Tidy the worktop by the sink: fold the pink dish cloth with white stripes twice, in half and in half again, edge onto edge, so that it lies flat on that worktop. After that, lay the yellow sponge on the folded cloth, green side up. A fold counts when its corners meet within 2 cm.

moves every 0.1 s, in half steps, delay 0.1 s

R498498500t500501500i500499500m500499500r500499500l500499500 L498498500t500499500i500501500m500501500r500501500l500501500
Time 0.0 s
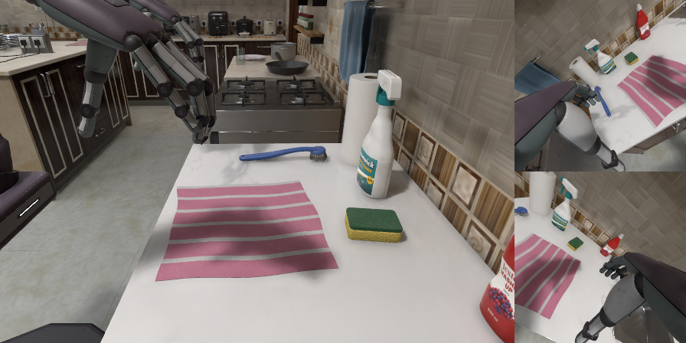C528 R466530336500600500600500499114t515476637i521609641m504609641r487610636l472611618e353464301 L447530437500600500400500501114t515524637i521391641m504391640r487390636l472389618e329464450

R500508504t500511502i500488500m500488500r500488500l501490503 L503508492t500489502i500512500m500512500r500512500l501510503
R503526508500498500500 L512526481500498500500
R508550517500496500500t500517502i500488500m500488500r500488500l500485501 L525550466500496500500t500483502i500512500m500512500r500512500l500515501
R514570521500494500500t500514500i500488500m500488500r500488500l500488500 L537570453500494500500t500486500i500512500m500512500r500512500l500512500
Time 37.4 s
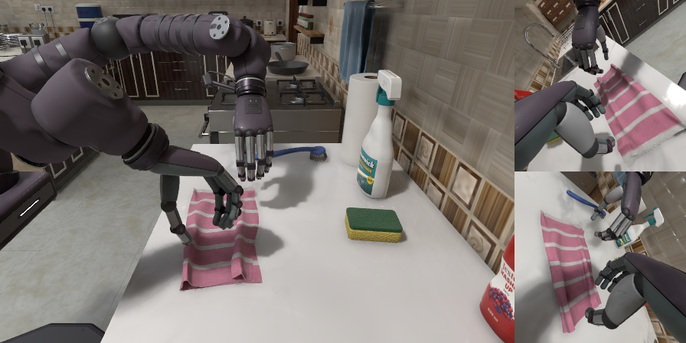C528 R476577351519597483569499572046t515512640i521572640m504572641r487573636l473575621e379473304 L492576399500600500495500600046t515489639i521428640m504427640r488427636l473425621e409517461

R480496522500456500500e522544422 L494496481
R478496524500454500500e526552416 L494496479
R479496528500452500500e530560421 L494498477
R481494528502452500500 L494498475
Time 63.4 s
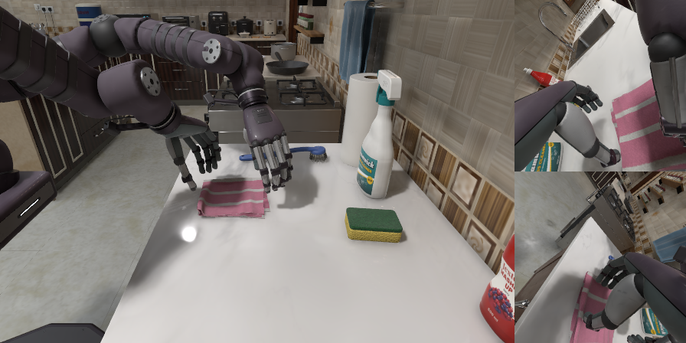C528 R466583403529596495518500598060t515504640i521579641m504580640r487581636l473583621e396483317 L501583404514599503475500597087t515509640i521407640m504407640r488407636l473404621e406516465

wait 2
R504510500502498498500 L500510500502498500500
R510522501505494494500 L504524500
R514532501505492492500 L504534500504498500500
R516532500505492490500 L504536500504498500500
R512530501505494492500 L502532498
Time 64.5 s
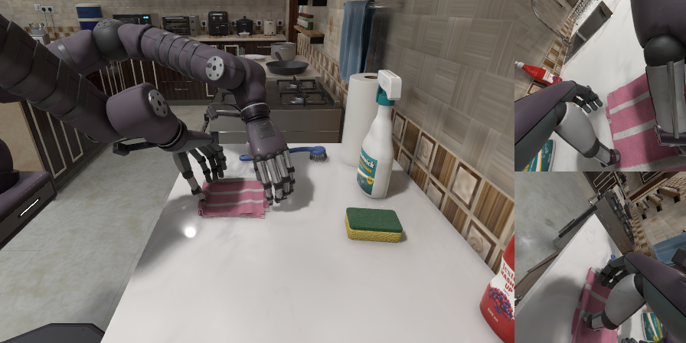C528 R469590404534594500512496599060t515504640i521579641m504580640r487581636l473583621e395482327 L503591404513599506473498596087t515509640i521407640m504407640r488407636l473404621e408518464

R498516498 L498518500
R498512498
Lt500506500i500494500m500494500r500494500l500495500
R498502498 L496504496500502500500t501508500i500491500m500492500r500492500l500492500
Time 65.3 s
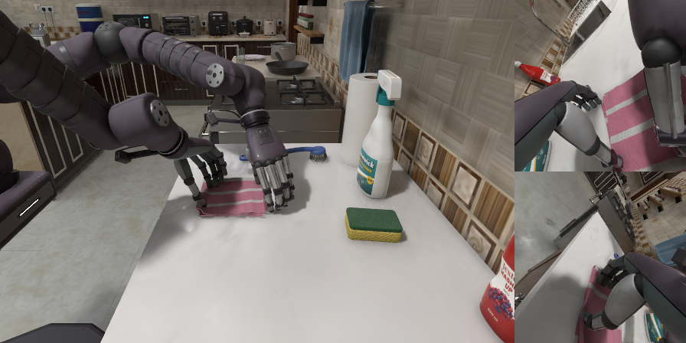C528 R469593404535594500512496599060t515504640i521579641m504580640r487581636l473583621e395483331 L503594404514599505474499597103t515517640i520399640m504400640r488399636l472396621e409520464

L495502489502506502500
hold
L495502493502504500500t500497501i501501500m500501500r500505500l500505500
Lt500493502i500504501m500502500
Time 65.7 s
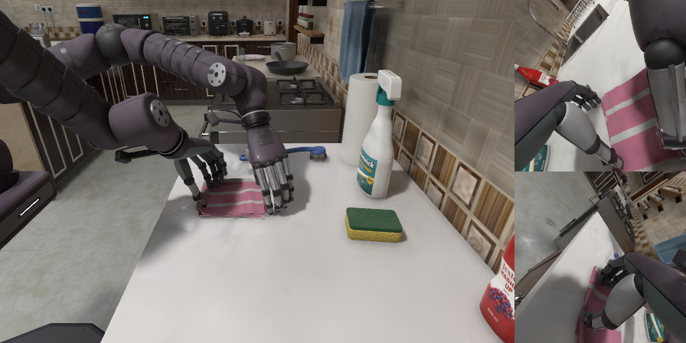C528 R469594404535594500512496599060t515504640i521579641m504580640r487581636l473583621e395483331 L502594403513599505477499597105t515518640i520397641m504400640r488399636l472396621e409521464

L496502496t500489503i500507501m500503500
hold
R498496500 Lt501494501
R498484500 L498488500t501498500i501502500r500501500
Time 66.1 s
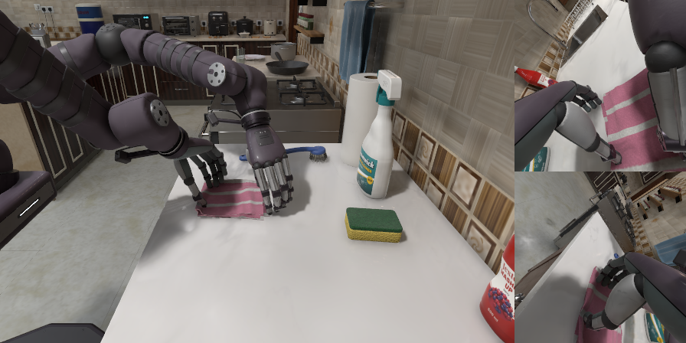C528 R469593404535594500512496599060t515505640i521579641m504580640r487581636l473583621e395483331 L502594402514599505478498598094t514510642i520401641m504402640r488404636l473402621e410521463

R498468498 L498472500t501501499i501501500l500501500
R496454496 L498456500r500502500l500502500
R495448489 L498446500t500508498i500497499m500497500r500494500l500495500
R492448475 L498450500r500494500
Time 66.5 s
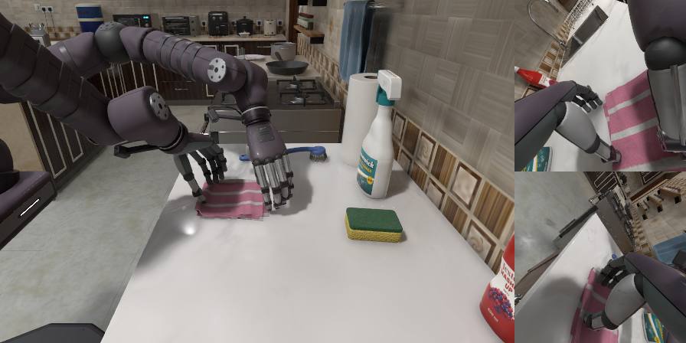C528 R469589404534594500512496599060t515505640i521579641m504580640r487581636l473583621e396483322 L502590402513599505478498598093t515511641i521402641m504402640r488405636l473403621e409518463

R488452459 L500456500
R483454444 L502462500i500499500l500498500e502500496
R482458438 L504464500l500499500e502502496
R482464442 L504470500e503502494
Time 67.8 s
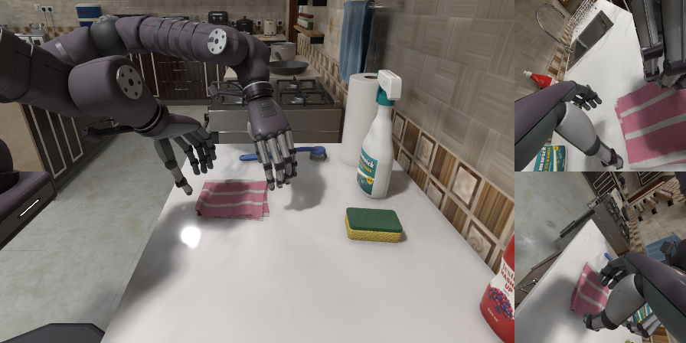C528 R466577390535594500512496599060t515505640i521579641m504579640r487580636l473583621e392484300 L504579403513599505478498598102t515517640i521400640m504400640r488399636l472396621e409516462

R510516501t500511500i500488500m500488500r500488500l500489500 L494514479492530495500t500489500i500512500m500512500r500512500l500511499
R512520501504502500500i500488500m500488500r500488500l500488500 L492518475491536493500t500491499i500512500m500512500r500512500l500510499
R512522501t500502500i500495500m500495500r500495500l500493500 L493520473491538493500t500489500i500512500m500512500r500512500l500512500
R512522501504502498500t500502500i500495500m500495500r500495500l500494500 L493518473491538493500t500488500i500512500m500512500r500512500l500513500
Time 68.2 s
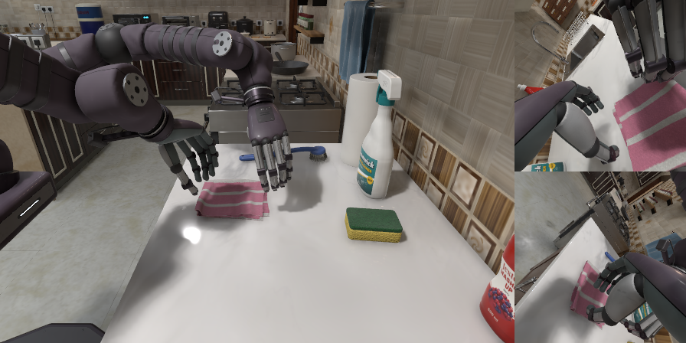C528 R468580390534594501513494599029t515517640i521561641m504561641r487562636l473565621e394485301 L503582399517599498497503600065t515499640i521420640m504419641r488418636l473415620e411522462

R514520503t500508500i500498500m500498500r500497500l500497500 L493518473491540493500t500490500i500512500m500512500r500512500l500513500
R514520503t500506499i500494499m500496499 L493520473491540493500t500493500i500512500m500512500r500512500l500512500
R514522503502500498500t500504500i500498500m500498500 L493520471491540493500t500495500i500505500m500505500r500505500l500505500
R512522501504502498500t500507498i500496498m500497499 L493520473491538493500t500494500i500504500m500505500r500505500l500504500
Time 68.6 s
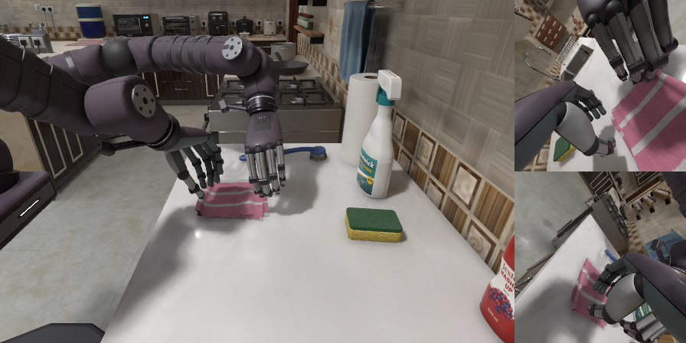C528 R470583391535594502513493599020t515524639i521558640m504559640r487560636l473562621e395485304 L502585395519598489517507598042t515489640i521433641m504432641r488431636l473429620e413528460

R512522501t501516496i499493497m500496498 L493518473491538493500t500493500i500502500l500502500
R512520501t500501500i500502500m500501500 L492518475491538493500t500501500m500502500
R510516501502500500500i500504502 L494516479493530493500t501490498i500508498m500504499
L495510485t500497500i500502500m500501500
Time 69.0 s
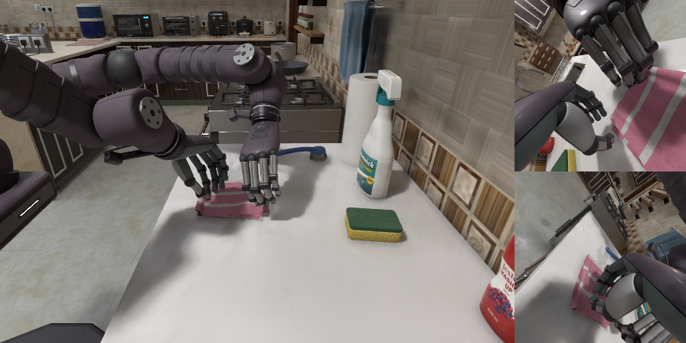C528 R473587391535594503514491599014t516529639i521557640m504558640r487559636l473562621e397486308 L502588390520596479540512591033t515484640i521437640m504435641r488434636l473432620e418535454

L497502494498508498500t501488498i500504499m500503499
R498500500 Lt499502501i500496501m500498500
hold
hold
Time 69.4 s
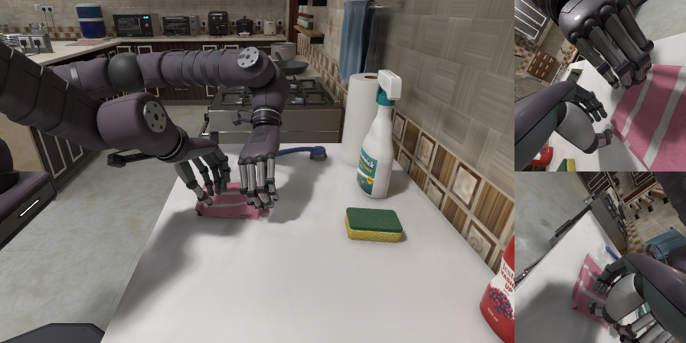C528 R473588391535594504513491599018t515526639i521559641m504559640r487559636l473562621e398487307 L501589389520595477544512589028t515479639i521437640m504436640r488435636l473432620e418536453

Lt500502500
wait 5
L498498502
hold
hold
L498508498
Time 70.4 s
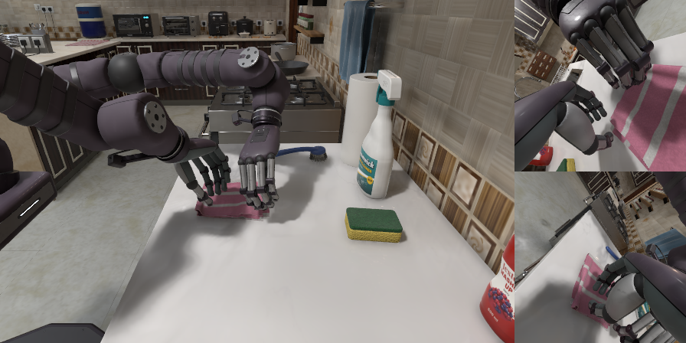C528 R473588391535594504513491599018t515526639i521559641m504559640r487559636l473562621e398487307 L501589389520595477543512589031t515481640i521436640m504435640r488435636l473432620e418536453

R498502500 L498518498
L498526498
L498526498
R496502500 L496520498
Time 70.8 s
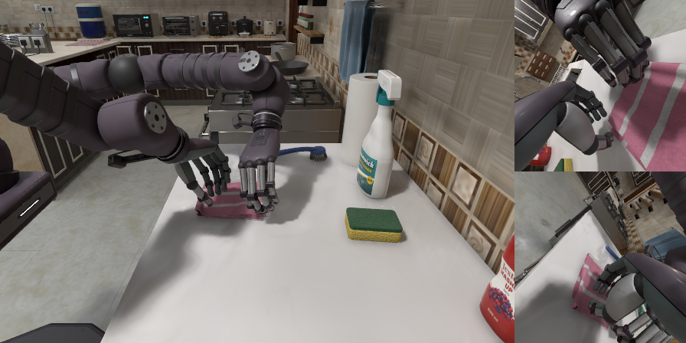C528 R473588391535594504513491599018t515526639i521559641m504559640r487559636l473562621e398487308 L502591389520595477544512589031t515481640i521436640m504435640r488435636l473432620e418537453

R496504500 L496514500
R494504499 L496508500
R496506500 L498508500r500504500l500504500
R496506500 L500508500498496502500t501494499i500503499m500501499r500506500l500506500
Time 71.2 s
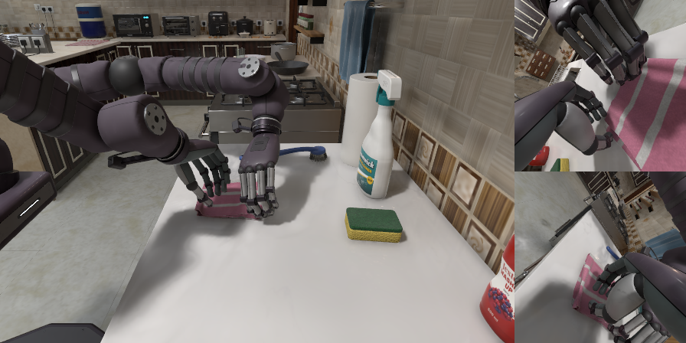C528 R473589391535594504513491599018t515526639i521559641m504559640r487559636l473562621e398486309 L501593389520595477543512589030t514481639i521436640m504435640r488435636l473432620e418538454

R496508502 L500508500498490502500t502487498i500507498m500503499r500505500
R494508499 L500508502496486502500t502478495i499511496m500506498
R492508499 L500506500496484502500t504473492i499514495m500508498r500501500l500501500e492510521
R490506499 L500502502496482502500t503479493i499512496m500508498r500503500l500503500
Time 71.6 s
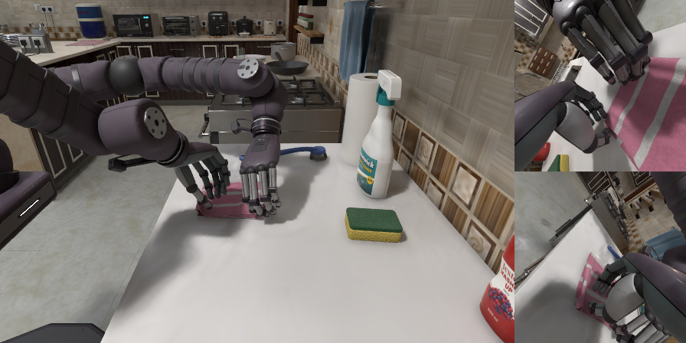C528 R473590391535594504513491599018t515526639i521559641m504559640r487559636l473562621e397486311 L502594389521595478540513591014t514469637i521442638m504438639r488440636l473437620e418538455

R488506499 L502498502496482502500t501492498i500507499r500505500l500505500
R484506498 L500498502496486502500t500501502i500504501m500501501r500505500l500505500
R482504500 Lt500507503i500501501m500499502r500505500l500505500
R478504500 Lt499507503i500501501m500499502
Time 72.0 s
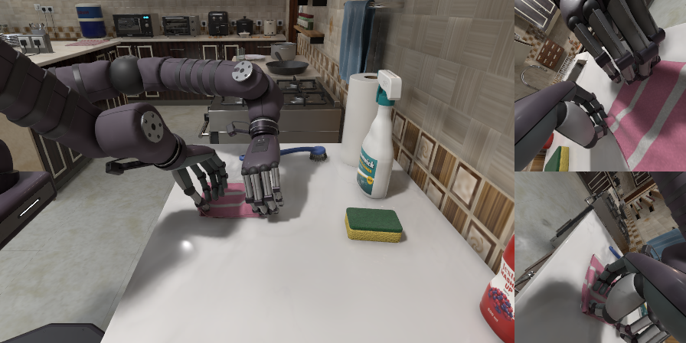C528 R471591391535594504513491599018t515526639i521559641m504559640r487559636l473562621e396484314 L502594389522595477530515594000t516459635i521446638m504445637r488445636l473442620e416539459

R478504500 Lr500503500l500503500
R478506498 Lt500504502
R482506500 Lt500504501i500499501r500502500l500502500
R484510500 Lt500505502m500501501
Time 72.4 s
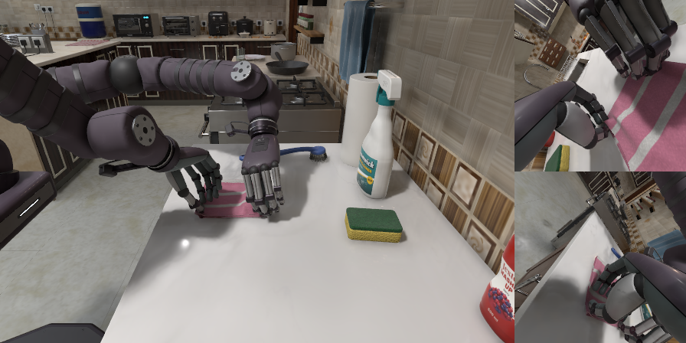C528 R468592391535594504513491599018t515526639i521559641m504559640r487559636l473562621e394481318 L502594389522595477529516594003t515464637i521448639m504444639r488448636l473446620e416539459

R488512501
Li500499501
Lr500501500l500501500
R496492498
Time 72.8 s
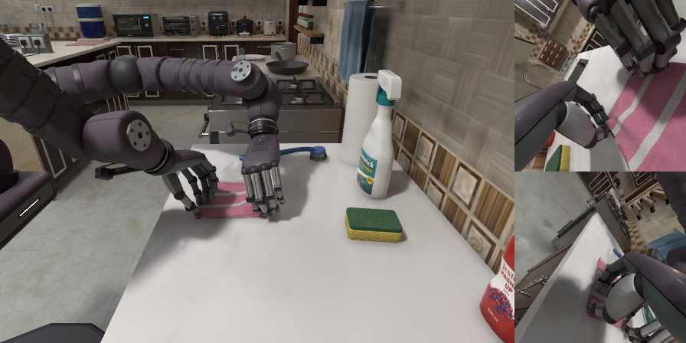C528 R466594392535594504513491599018t515526639i521559641m504559640r487559636l473562621e393480321 L502594389522595477529516594004t515464638i521447639m504445640r488450636l473447620e416538459

R498482498t501499501 L500502502
R498464498 L500496502t500505501
R498452500 L500486502
R496438500 L498468500504496500500
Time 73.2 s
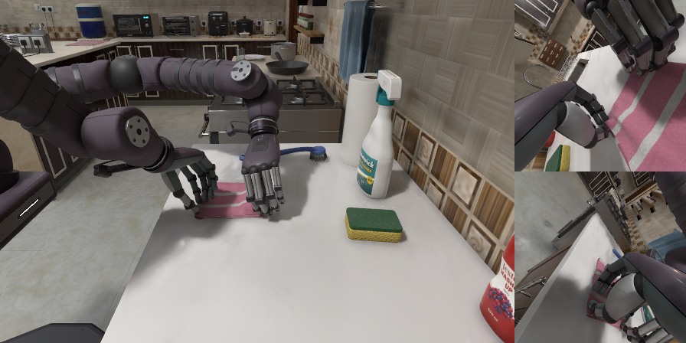C528 R466592391535594504513491599019t515525640i521559641m504559640r487559636l473562621e392480319 L502594389522595477529516594004t515465638i521447640m504445640r488451636l473448620e416538459

R492432497 L498450498504490500500
R491430487e497520403 L502438498508480501500
R490436475t500500499e498528397 L508436503510470501500t500507501i500494501m500495500r500490500l500492500
R491450469e497528409 L514444505512466501500
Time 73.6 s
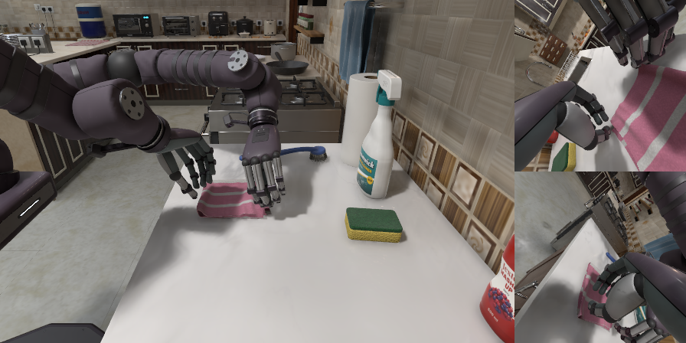C528 R466582391535594504513491599019t515525640i521559641m504559640r487559636l473562621e390480308 L503588390522595480525514596009t515469639i521447640m504445640r488451636l473448620e415534460

R491464467e495520431 L514454505512466501500r500490500l500492500
Re496514459 L510472505510476501500t500502500i500498500r500496500l500495500
R495490487 L504484502
L500494502502494500500l500498500
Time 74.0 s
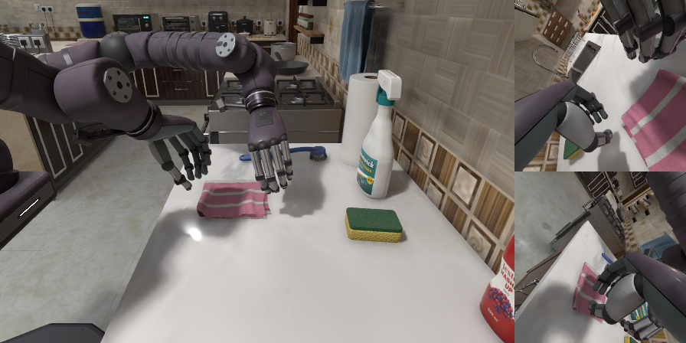C528 R465575386535594504513491599019t515525639i521559641m504559640r487559636l473562621e389483295 L505580391524597491507508599021t515476640i521441641m504440640r488440636l473439620e413524460

hold
L498498500
hold
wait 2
L498500500
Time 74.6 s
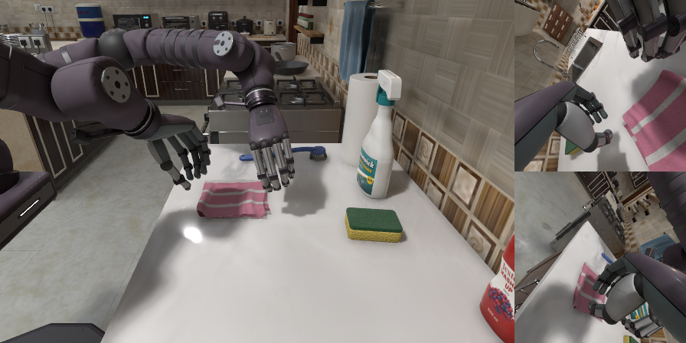C528 R464575386535594504513491599019t515525639i521559641m504559640r487559636l473562621e389484294 L506580392524597492504507600021t515476640i521440641m504440640r488439636l473437621e412523460

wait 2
R496492478502510504500t500488500i500513500m500513500r500511500l500513500 L500518504506500499500
R494484455501518508500t500480500i500521500m500515500r500519500l500521500 L499538508513500495500
R493474425501528514500m500516500 L499552510517500494500
R491470409502534518500m500511500r500511500 L499552508517500494500
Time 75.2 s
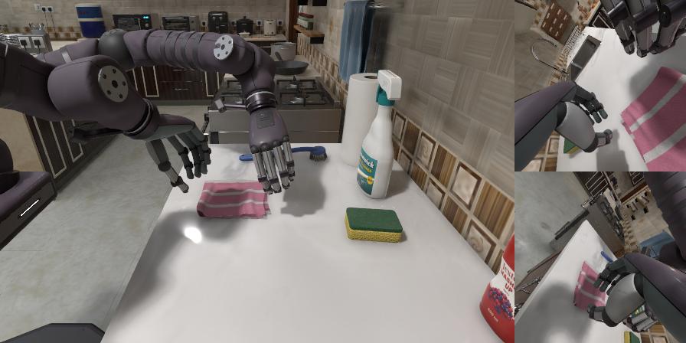C528 R464574383533594503518491598039t515515639i521570641m504569640r487569636l473573621e387482293 L506582392525597495504504600021t515476640i521440641m504440640r488439636l473437621e413524459

R490466399502538520500m500506500 L501546506
R490466395502540520500 L500538504
R490468397502542520500 L498532502
R490470399504542520500e444484474 L498528502
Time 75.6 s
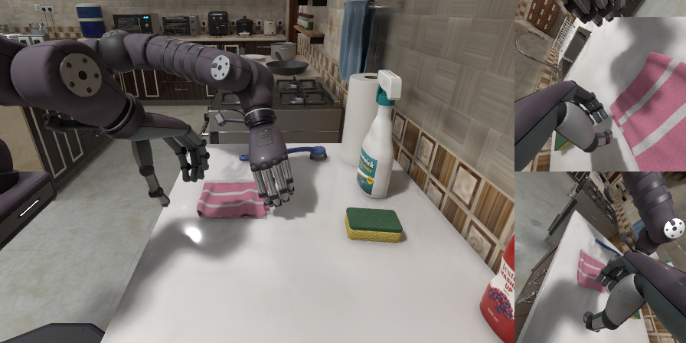C528 R463569367524597499538492592060t515505639i521580641m504579640r487580636l473583621e378479287 L506591394527596502504497600021t515476640i521440641m504440640r488439636l473437621e413524459

R488470400506542521500 L498520500
R487472402506542521500 L498510500
R487472404506540519500 L498506496
R489476408506538519500 L497504492
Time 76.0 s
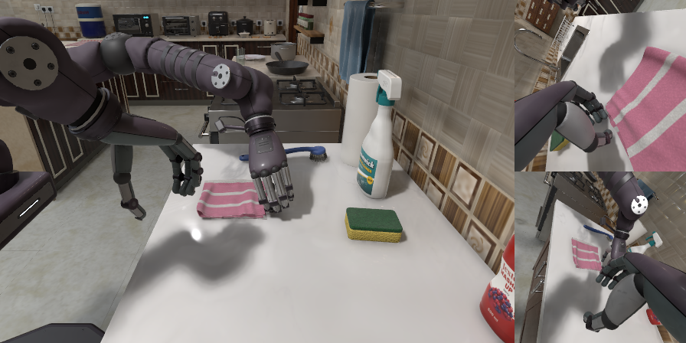C528 R460564350512599497560495580060t515505639i521580641m504579640r487580636l473583621e367476284 L506594394528596502504497600020t515476640i521441640m504440640r488439636l473437621e413526459

R490480421506534517500 L497504488i501498501
R492484437505528513500 L498504484i501496501e507508493
R494488461 L496502482i501494502e507508493
R494492481500508504500 L496502482i501493503
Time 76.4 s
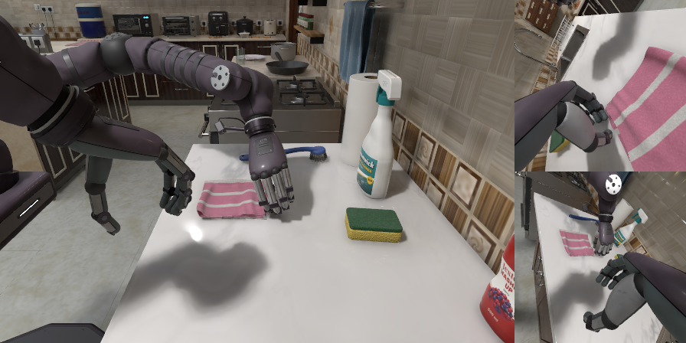C528 R458561337502600500575499566060t515505639i521580641m504579640r487580636l473583621e360473284 L506594392528596502504497600019t515476640i521445639m504440640r488439636l473437621e414526459

R497496494 L496502483i501492503
L495502485i501492503
R498498500500500500500 L497504492i500492503
L496502496i500491503
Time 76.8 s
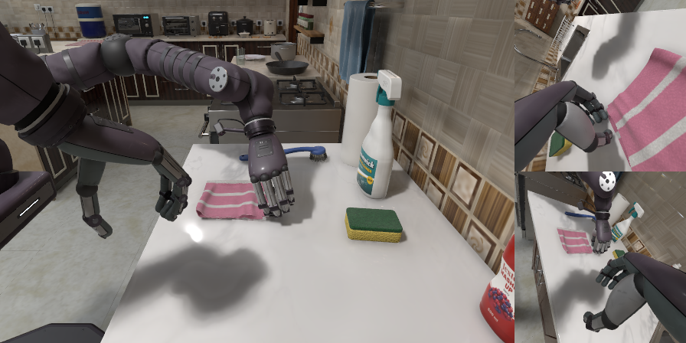C528 R458560335500600500577500564060t515505639i521580641m504579640r487580636l473583621e359472284 L506594390528596502504497600019t515476640i521443640m504440640r488439636l473437621e414526458

L496490498
L498472500i501490503
L502452500498496498500
R498498500 L506434505496492496500i500501500
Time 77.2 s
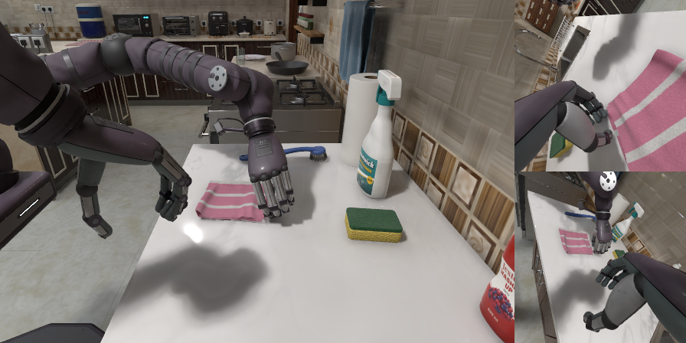C528 R458560335500600500577500564060t515505639i521580641m504579640r487580636l473583621e359472284 L506592389528596502504497600024t515476640i521434643m504440640r488439636l473437621e414525457

L506434505495490493500i500506498
L507444507495490493500
L506464505496492496500i500504499
hold
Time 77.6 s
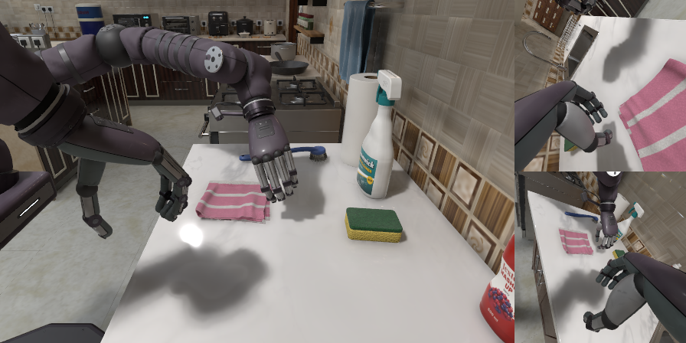C528 R458560335500600500577500564060t515505639i521580641m504579640r487580636l473583621e359472284 L507583390530595501499499600022t515476640i521438641m504440640r488439636l473437621e412521458

hold
hold
hold
L518490498501498488500t500512500i500489500m500488500r500489500l500490500
L541482494503498474500t500523500i500479500m500482500r500482500l500483501
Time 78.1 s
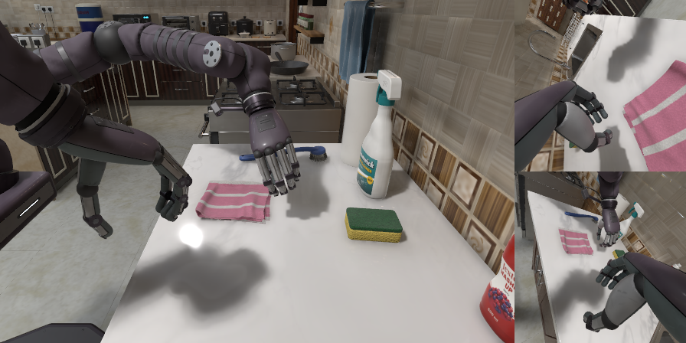C528 R458560335500600500577500564060t515505639i521580641m504579640r487580636l473583621e359472284 L508581390531595501497500600021t515476640i521440641m504440640r488439636l473437621e412519458

L563474488502496462500t500528500i500471500m500469500r500474501l500470500
L576474481502496454500t500521500i500477499l500479501e510502483
L583478472503496452500t500513499r500485500l500485499
L586486462503496450500m500495500r500492499
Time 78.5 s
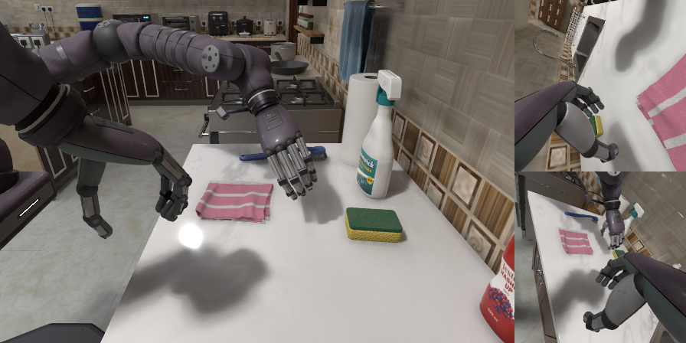C528 R458560335500600500577500564060t515505639i521580641m504579640r487580636l473583621e359472284 L518577389547588503495500600077t515503640i521412641m504411641r488414637l472409622e412518457

L587494450503496450500l500497499
L584502444503496450500t500501500
L572504445502496458500
L555504455501498466500
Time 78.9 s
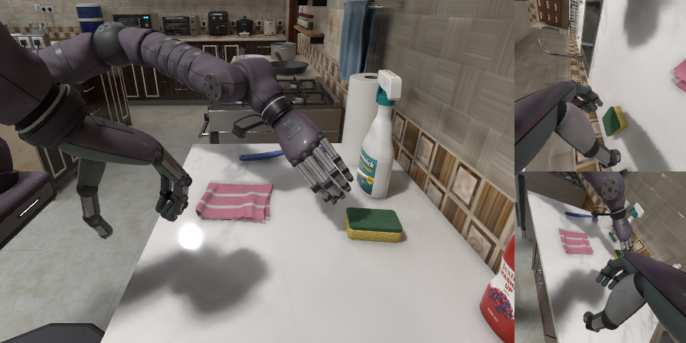C528 R458560335500600500577500564060t515505639i521580641m504579640r487580636l473583621e359472284 L534576382568573506492500600088t515509639i521407640m504407641r487406636l472404621e415519449

L531502471
L513500487501500488500
hold
hold
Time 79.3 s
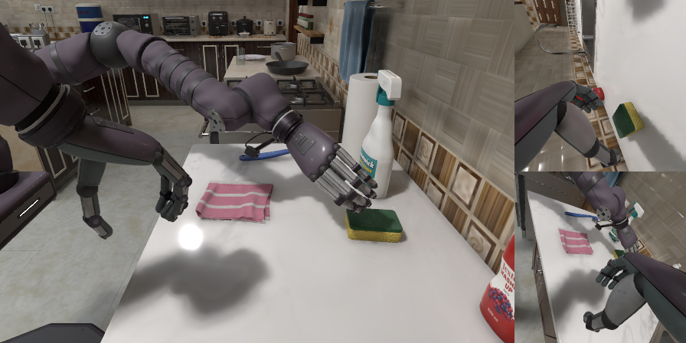C528 R458560335500600500577500564060t515505639i521580641m504579640r487580636l473583621e359472284 L542576376578562507491500600088t515509639i521407640m504407641r487406636l472404621e418518441

hold
hold
L515510495
L533522491
